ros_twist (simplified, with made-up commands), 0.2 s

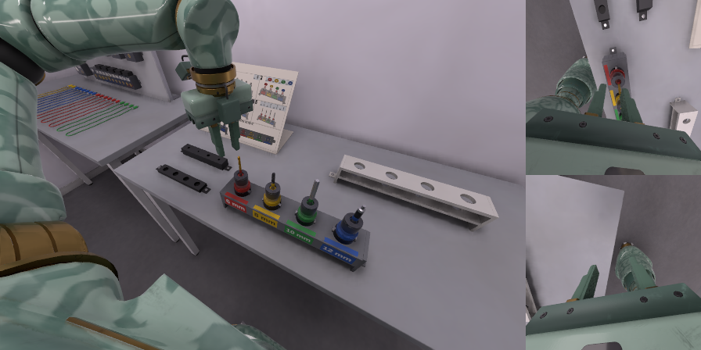R 314 -404 1052, 0 0 -100, -92 -40 0, 55. L 397 250 1083, 0 -1 -100, 91 -41 1, 26. Base. Head 28 46. Camera 163 37 1311, 61 33 -72, 48 -88 0

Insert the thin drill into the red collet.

right_twist: {linear: {x: 0.000, y: 0.000, z: 0.000}, angular: {x: 0.00, y: 0.00, z: 0.00}}
right_gripper: {position: 0.055}
left_twist: {linear: {x: -0.110, y: 0.196, z: 0.012}, angular: {x: 0.00, y: -0.01, z: 0.44}}
left_gripper: {position: 0.026}
cmd_vel: {linear: {x: 0.000, y: 0.000}, angular: {z: 0.00}}
head: {pan: 0.00, tilt: 0.00}
